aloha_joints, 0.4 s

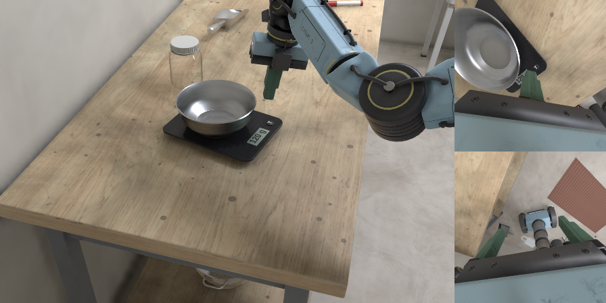R joints 109 7 -89 74 -72 98 -111, 458 16 1214, 0 0 -100, 0 -100 0, 110. L joints 49 48 -30 73 46 -103 -21, 516 490 994, 7 15 -99, -42 -89 -17, 0. Torso joints 367. Camera -224 988 1548, 69 -37 -63, -48 -88 0
[0.860, 0.830, -0.526, 1.275, 0.809, -1.790, -0.369, 0.00, 1.908, 0.115, -1.559, 1.290, -1.261, 1.710, -1.941, 1.00, 0.367]

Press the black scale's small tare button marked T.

[0.812, 0.792, -0.525, 1.171, 0.818, -1.697, -0.410, 0.00, 1.908, 0.116, -1.559, 1.292, -1.261, 1.710, -1.941, 1.00, 0.367]
